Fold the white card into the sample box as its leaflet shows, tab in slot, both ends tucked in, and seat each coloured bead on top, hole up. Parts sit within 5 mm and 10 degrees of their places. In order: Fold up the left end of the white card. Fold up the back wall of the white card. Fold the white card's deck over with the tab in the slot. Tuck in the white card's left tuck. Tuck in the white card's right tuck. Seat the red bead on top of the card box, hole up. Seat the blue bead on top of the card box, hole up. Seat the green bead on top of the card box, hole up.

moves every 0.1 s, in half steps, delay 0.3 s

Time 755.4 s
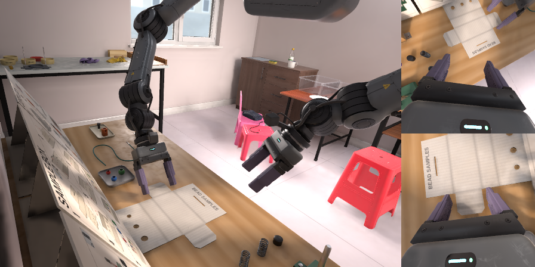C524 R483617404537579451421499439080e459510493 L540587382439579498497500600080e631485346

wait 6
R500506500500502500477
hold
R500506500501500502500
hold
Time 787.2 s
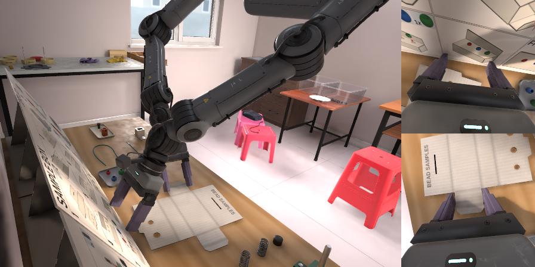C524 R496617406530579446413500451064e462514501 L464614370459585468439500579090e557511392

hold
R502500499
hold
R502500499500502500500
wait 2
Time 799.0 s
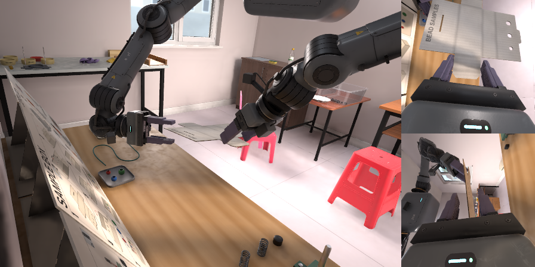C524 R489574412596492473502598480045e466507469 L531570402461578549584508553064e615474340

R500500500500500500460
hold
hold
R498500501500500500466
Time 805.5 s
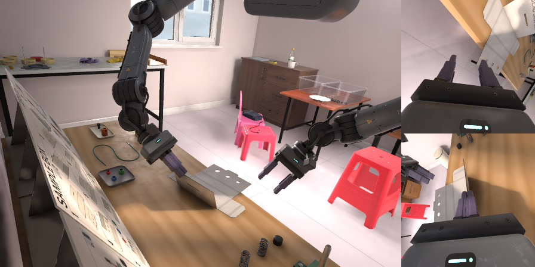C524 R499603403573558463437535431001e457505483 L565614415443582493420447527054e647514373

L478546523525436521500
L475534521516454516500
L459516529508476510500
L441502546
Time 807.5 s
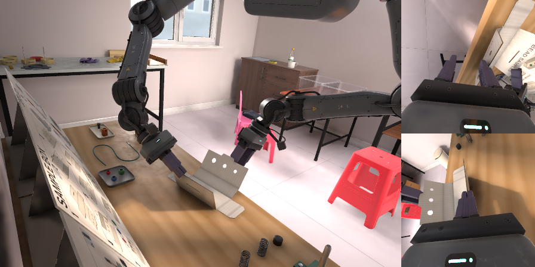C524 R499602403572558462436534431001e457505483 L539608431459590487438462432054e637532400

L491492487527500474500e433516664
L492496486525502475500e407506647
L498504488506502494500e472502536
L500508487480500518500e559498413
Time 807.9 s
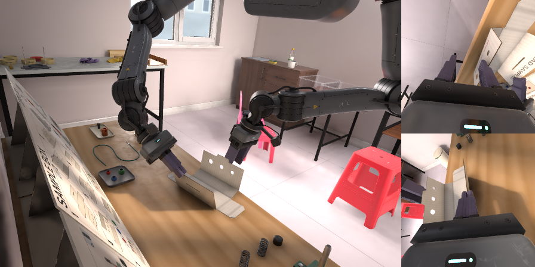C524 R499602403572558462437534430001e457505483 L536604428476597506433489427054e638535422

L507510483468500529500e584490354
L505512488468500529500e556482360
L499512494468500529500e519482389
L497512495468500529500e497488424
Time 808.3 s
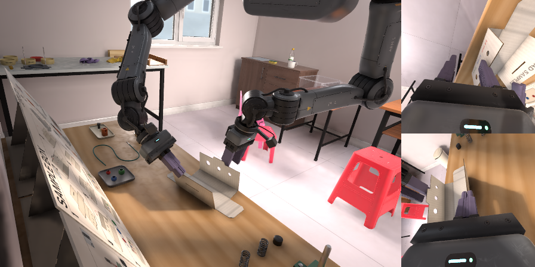C524 R498602403572558462436534431001e457505483 L535604425480597509433493426054e634536431

L495516491464500534500e487498464
L490518485453500544500e482508505
L487516480446498548500e475514534
L483514477448498547500
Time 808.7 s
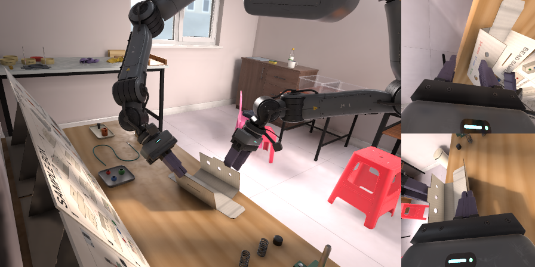C524 R499603403572558462436534431001e457505483 L535607423459590487438461432054e640533407

L479508475458498539500
L480498477476500522500
L482488480489500508500
L486484483496498505500
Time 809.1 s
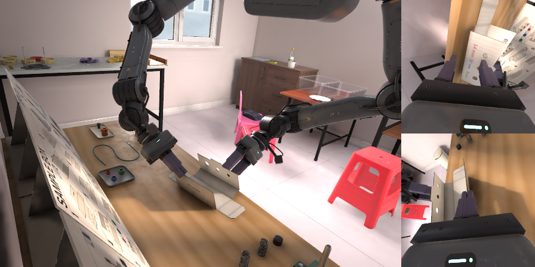C524 R499603403572558462436534431001e457505483 L532610419432560458458421454054e634536412

L489486488497498504500
L489488488496500502500
L488490486
L488496486502500499500
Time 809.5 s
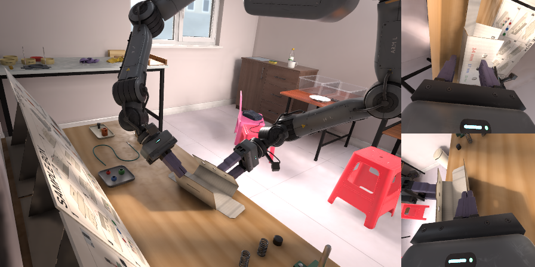C524 R499603403572558462436534431001e457505483 L528608415426546451468412465054e630537414

L488502486511500492500
L489504488528500476500
L490506490540500465500
L492508493544502460500
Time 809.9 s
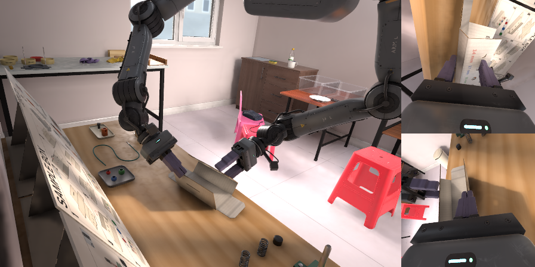C524 R499603403572558462436534431001e457505483 L525606412426545450469411466054e630537412

L493510495542502461500
L494510494536500466500
L498510496526500477500
L502506499514502488500
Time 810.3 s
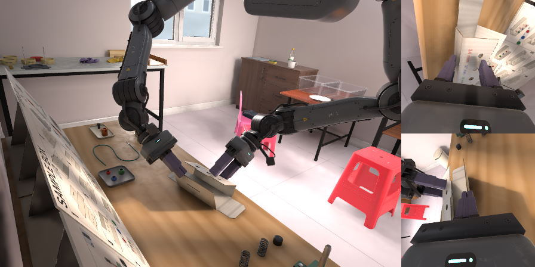C524 R499603403572558462436534431001e457505483 L523608410440572466451432445054e632535404

hold
hold
R509500513487498514500 L501504502
R518498520473498526500 L501504502501498497500
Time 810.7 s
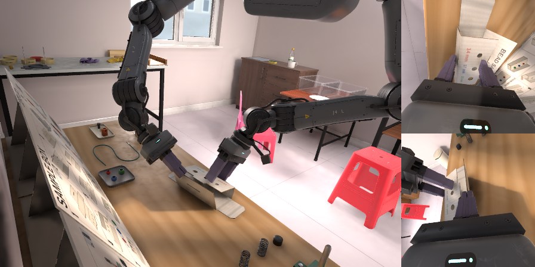C524 R499603403572558462436534431001e457505483 L522609409454587481440454435054e632534401

R518498524470500528500 L498504501506498494500
R516500521473500526500 L496504497511500492500
R510502515482500517500 L498504496510502490500
R506502511491500509500 L499504498509500491500
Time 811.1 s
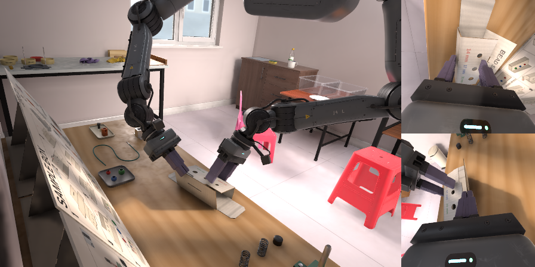C524 R501602404567560456434520428001e455504490 L522609409455587482440455434054e631534402

L498504496510500492500
L498504496510500492500
L498506496e489504506
L498508496e492502498
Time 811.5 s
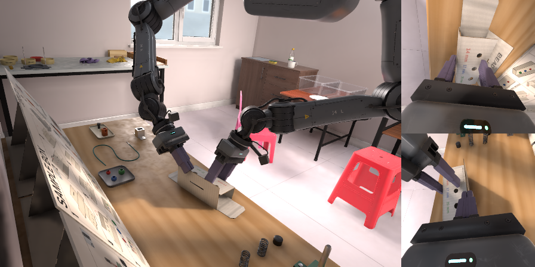C524 R503601407558562447432500426001e453504498 L522610408460591488437464431054e630535405

L498508496e495502498
Le496500500
R499502503502498499500 L497504499
R499504503504498498500 L495502496
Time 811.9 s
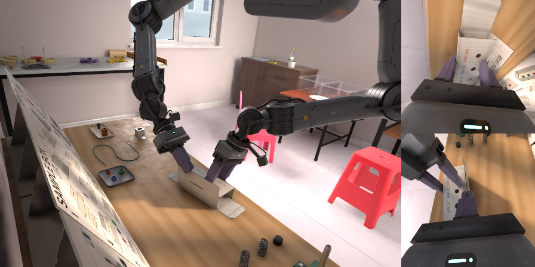C524 R503601407558562446432500427001e453505499 L521611408463593492436469430054e629536406

R498504501505498497500 L494500494
L493500492
R501504502502498499500 L494500494
L494500494500500500500
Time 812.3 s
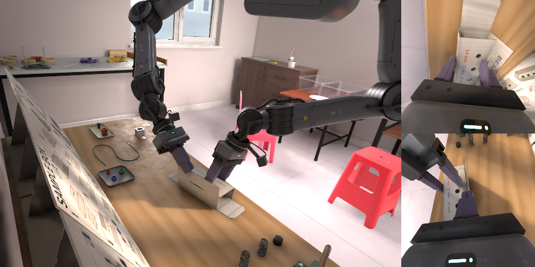C524 R503601407558562447432501427001e453504498 L521611407464593492436469430055e628536406

hold
R503502505499498503500 L496498497500500500500
R504502507496498505500 L500496500502500499500
R505504509496498505500 L506492506504500498500
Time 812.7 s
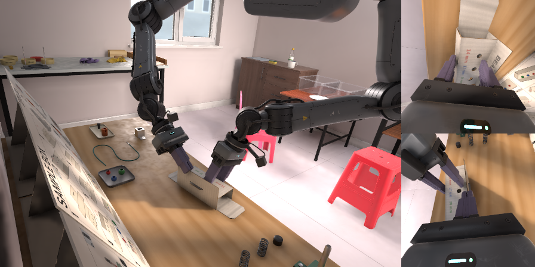C524 R503601407559562448432503427001e453504498 L521611407464593492436469430055e628536407

R504504507497498504500 L508486511508500493500
L509486513512500489500
L504492507510500492500
L502498504
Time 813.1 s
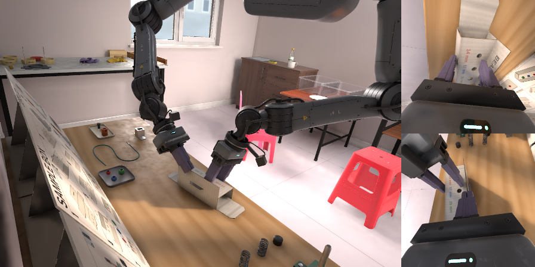C524 R503601408557562446432499427001e453505499 L521610407465594494435471429054e628536408

R501502502
hold
L500498500500500500466
L504486498
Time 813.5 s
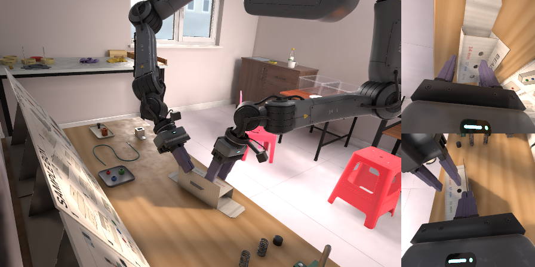C524 R503601408557562446433498426001e453504499 L522608409470595499434479428054e626538414

L507472496
L515466490
L523468480497502499500
L535474467490516503500
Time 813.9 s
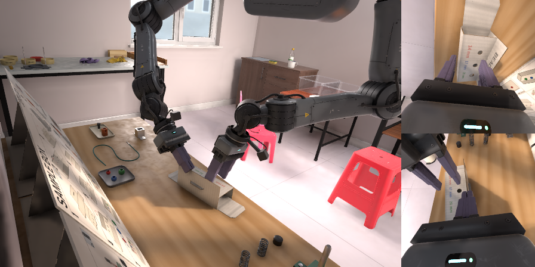C524 R503601408557562446433498426001e453504499 L523606408470595499434479428054e627538414

L544480455480534509500
L548490451471546514500
L548500451467554516500e580448400
L547510452466556516500e571442413
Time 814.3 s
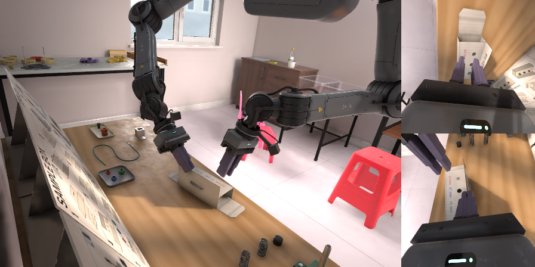C524 R503601408557562446433498426001e453504499 L529599403468595497429474435020e632536415

L546518454466556516500e563440427
L543524454466556516500e549444444
L538534457466556516500
R500498500 L529544466466556516500
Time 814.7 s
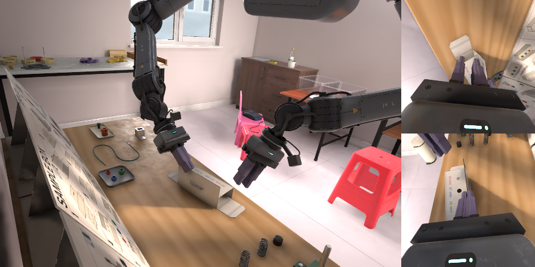C524 R503601408557562446433498426001e453504499 L539600392454588490415453478020e649526395

R500494500 L518548474467554518500
R500488500 L498546488470548516500
R500486500 L481538499474540512500
R497488499 L472520511485526506500
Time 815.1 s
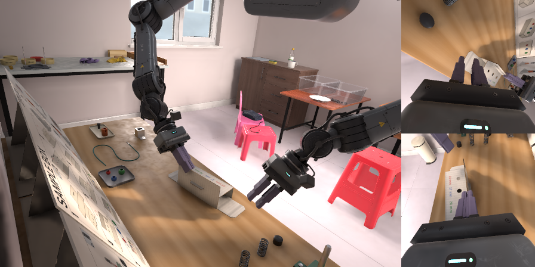C524 R504601408557562446433498426001e453504499 L547608383439579491423443528020e656516385

R497490499 L471504514493512504500
L483498507
R500498500
hold
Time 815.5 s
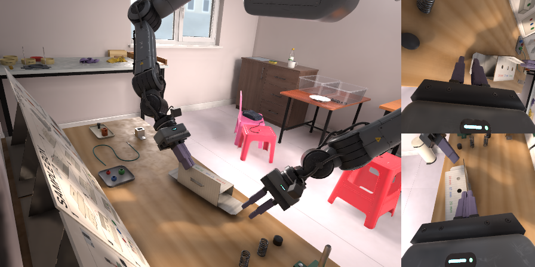C524 R503599408557562446433498426001e452503500 L542614383431572496438444555020e652518383

hold
L490502510
L482504517
L484502516
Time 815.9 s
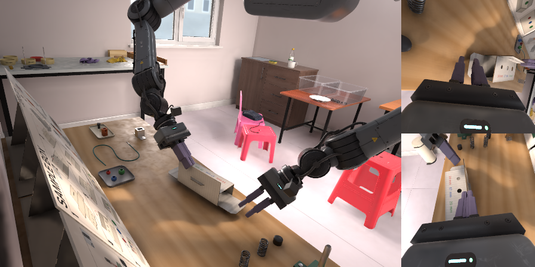C524 R503598408557562446433498426001e452503500 L541614384431572496439444556020e651519384

L489500508
R502508499 L492496507
R502516499 L492492507
R504516498 L494494506
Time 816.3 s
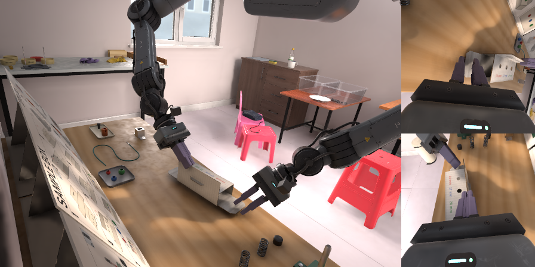C524 R503598408557562446433498426001e452503501 L538615387431572496439444556020e649521385

R502514499 L496498505499500498500
L495506503492500490500
L496512505483500482500
L496512505478500476500
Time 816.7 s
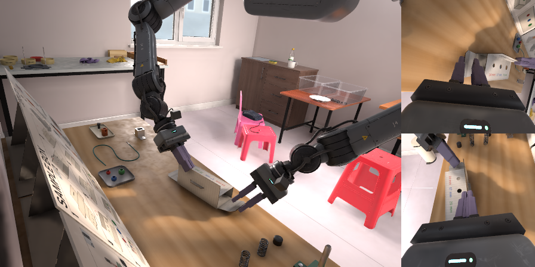C524 R503601408557562446433498426001e453504499 L537614388431572496439445556020e649521385

L497510504476500472500
L496508502475500470500
L496506505475500470500
L492506507474500473500
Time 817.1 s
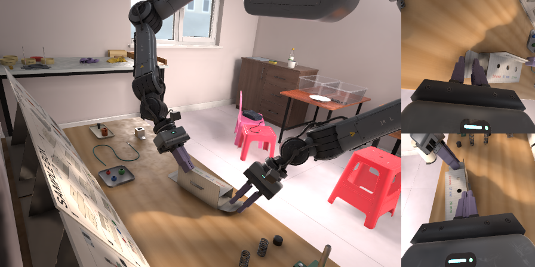C524 R503601408557562446433498426001e453504499 L536616388442580485432462562020e645524387

L491506509477500474500
L491504509479500475500
L495504507482500480500
L496502505489500488500
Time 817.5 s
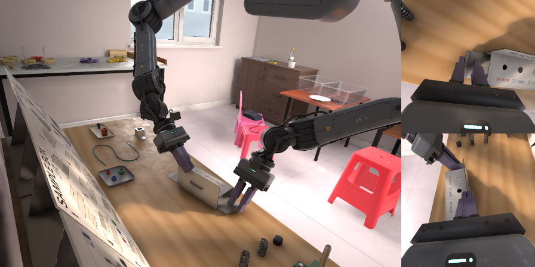C524 R503601408557562446433498426001e453504499 L536617389460586468426491567020e637528389

L501500502495500496500
L507496496492502507500
L515488490488502511500
L516472487490500508500
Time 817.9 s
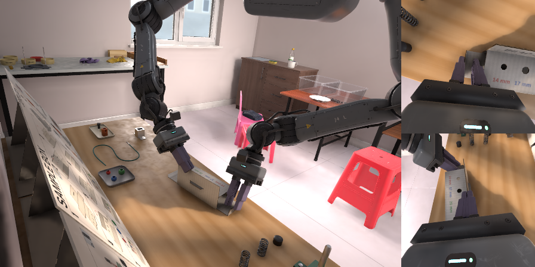C524 R503601408557562446433498426001e453504499 L534617390471587459426507567020e627531389

L512464489
L524474478497500499500
L536492466
L529520473499500498500e525494500
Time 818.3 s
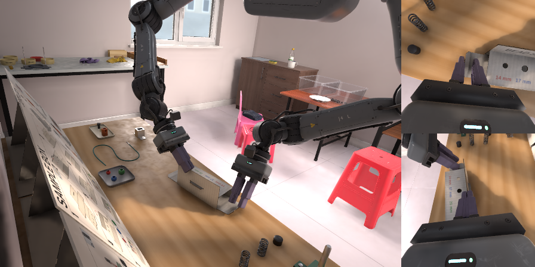C524 R503601408557562446433498426001e453504499 L537613388466582454426507567020e628529386

L511538492
L500528504
L497508504
L494496506499500498500
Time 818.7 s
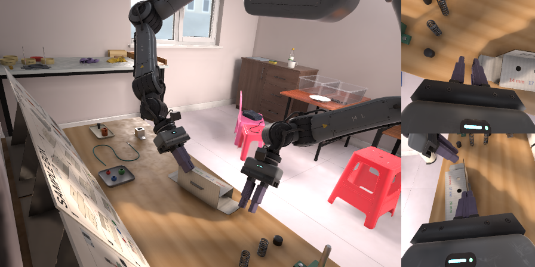C524 R503601408557562446433498426001e453504499 L543614382467582453426509567020e633527383

L488490511496500497500
L484490513
L486492512
L488490511503500501500
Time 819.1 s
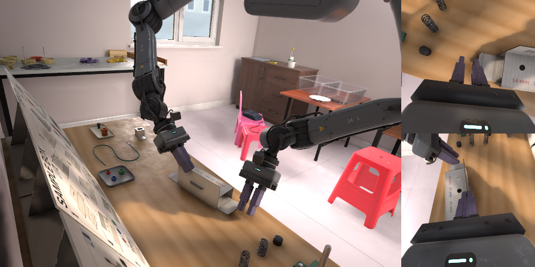C524 R503601408557562446433498426001e453504499 L542615384468582453426510567020e632528385

L488486511504500503500
L486486512506500506500
L484486513508500510500
L484488513508500511500
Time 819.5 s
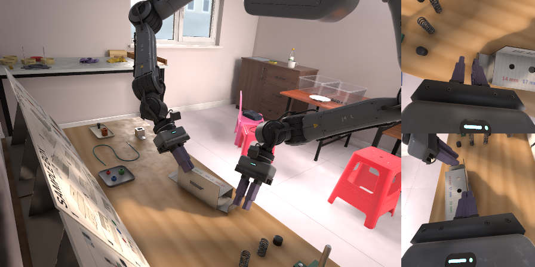C524 R503601408557562446433498426001e453504499 L539613386468582453426510567019e629529385

L486494512510500510500
L486496512510502510500
L490498510507502508500
L491500509504500507500
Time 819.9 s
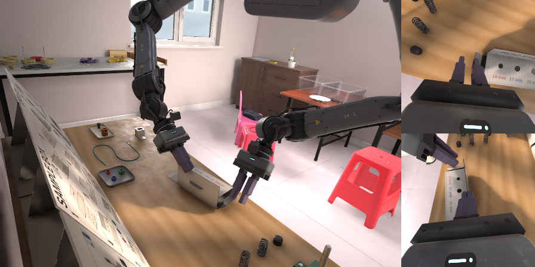C524 R503601408557562446433498426001e453504499 L536610388463582457426501567019e631528385

L491500509503500505500
L493500508503500501500
L495500507
L495500507
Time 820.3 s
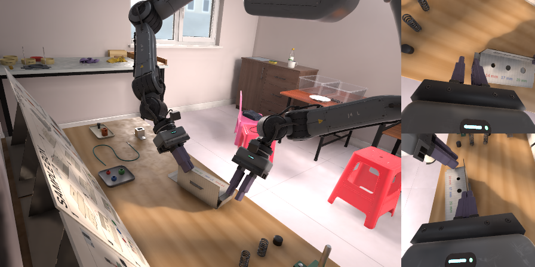C524 R503601408557562446433498426001e453504499 L534609390458582461426494567020e633528386

L499500503
L510498492
L519498485
L516508487
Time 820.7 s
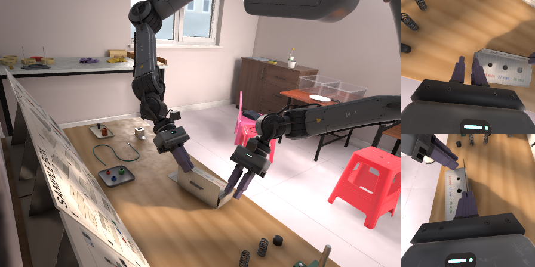C524 R503601408557562446433498426001e453504499 L533608391458582462426493567019e632528386

L504516498
L492512507
L488504511
L488500511
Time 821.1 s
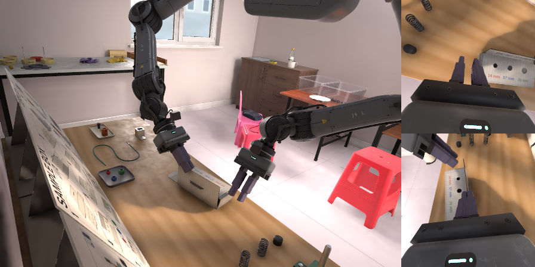C524 R503601408557562446433498426001e453504499 L535609389458582462426493567020e635527385

L490502510
L493502508
hold
hold
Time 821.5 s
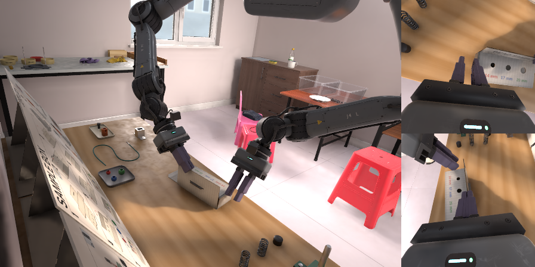C524 R503601408557562446433498426001e453504499 L533610391458582462426493567019e632528386

hold
L502498499
L506492494501502502500
L506486490500514504500
L505484488497528506500
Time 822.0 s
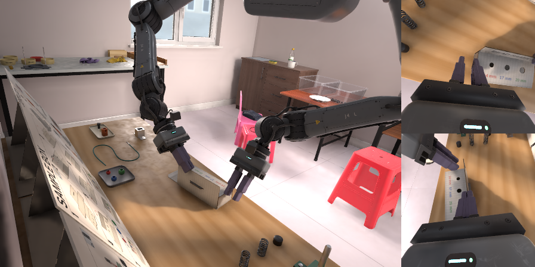C524 R503601408557562446433498426001e453504499 L533610391458582462426494567020e632529386

L498478488496546509500
L493474492496560514500
L489472492497566515500
L485472497496570514500
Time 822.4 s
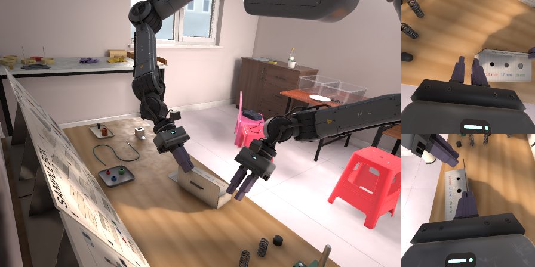C524 R503601408557562446433498426001e453504499 L534607390449580468438492578020e636525382

L481472499494570515500
L482472501497570515500
L480476504497570515500
L478478505496570514500
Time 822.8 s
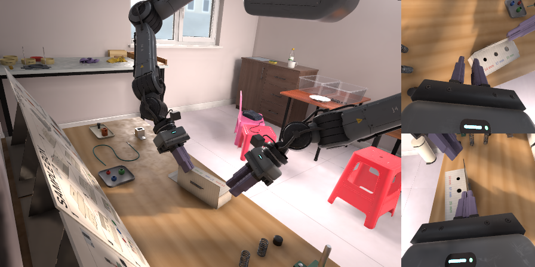C524 R503601408557562446433498426001e453504499 L531601388431573496485491598020e642514369

L474484510496570514500
L474488512496564514500
L478496514497552511500
L482502512498536508500
